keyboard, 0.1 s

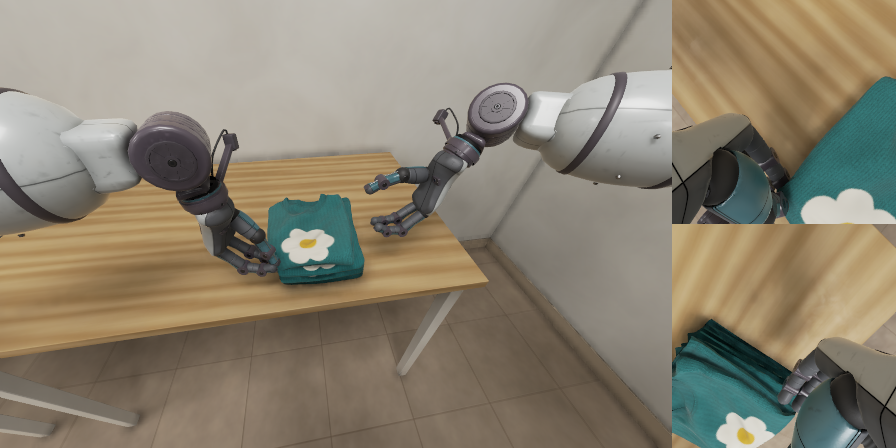R 87 291 372, -95 23 -23, 25 96 -9, 65, tips 21 10 154, 30 94 155, 6 96 155. L -130 363 298, 71 71 -2, 71 -71 -2, 0, tips 15 -57 150, 29 -69 156, 5 -64 153. Base. Head -10 42. Camera 1249, 0 67 74, 100 0 0

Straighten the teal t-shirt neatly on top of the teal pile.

R> d1 f1 w5 i1 l1 x15 thumb 0 2 0 index 0 1 0
